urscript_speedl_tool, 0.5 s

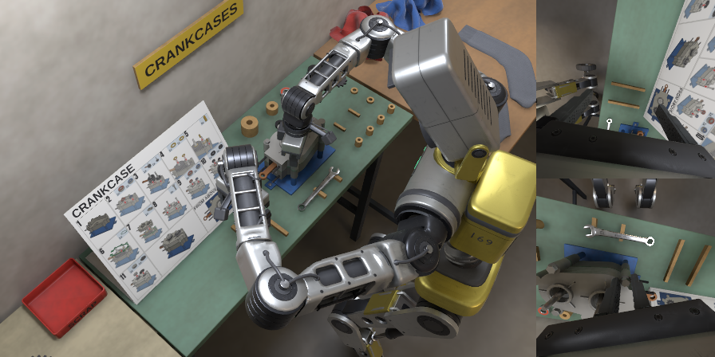R 64 1155 842, 0 100 0, -28 0 -96, 20. L -58 1090 635, 0 100 0, -75 0 66, 110. Base. Camera 1282, 0 83 56, 100 0 0

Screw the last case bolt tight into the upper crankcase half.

speedl(in_tool([0.000, 0.000, -0.001, 0.00, 0.00, -0.63]), a=5) # right
rq_move(209) # right
speedl(in_tool([0.000, 0.000, 0.000, 0.00, 0.00, 0.00]), a=5) # left
rq_move(0) # left
set_base([0.000, 0.000, 0.000])
